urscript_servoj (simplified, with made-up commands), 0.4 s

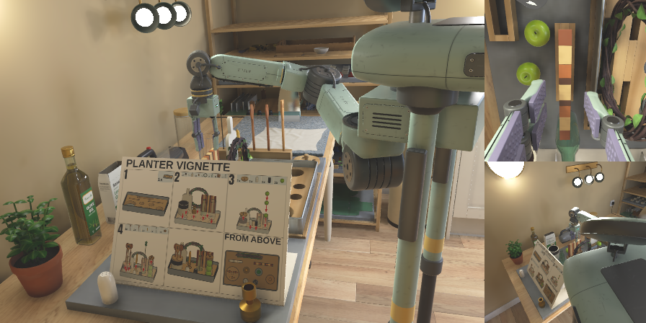R joints 52 107 -78 87 -73 103 -70, 754 -54 222, 0 0 -100, -94 -34 0, 40. Torso joints 617. Base. Camera -44 840 625, 56 -74 -37, -81 -58 -7
servoj([0.9087, 1.8758, -1.3590, 1.5270, -1.2664, 1.7901, -1.2286])
rq_move(169)
set_torso([0.617])
set_base([0.000, 0.000, 0.0000])

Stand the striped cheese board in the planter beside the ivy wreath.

servoj([0.9130, 1.8659, -1.3665, 1.5370, -1.2769, 1.7786, -1.2273])
set_base([0.000, 0.000, 0.0001])
